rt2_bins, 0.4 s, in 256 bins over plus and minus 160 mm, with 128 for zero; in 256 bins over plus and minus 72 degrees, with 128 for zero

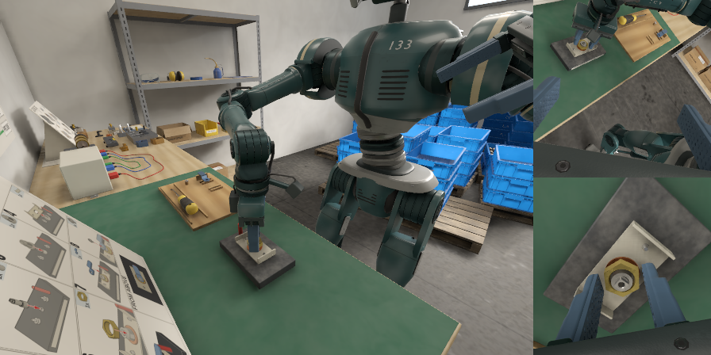R 483 -11 51, 1 -3 -100, 63 77 -1, 37. L 284 230 350, 34 -77 -55, -75 -57 34, 110. Base. Camera 716 337 388, -56 -72 -42, -78 63 -3

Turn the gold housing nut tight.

0 127 128 128 128 130 198 168 128 128 128 128 128 128 0 128 128 128
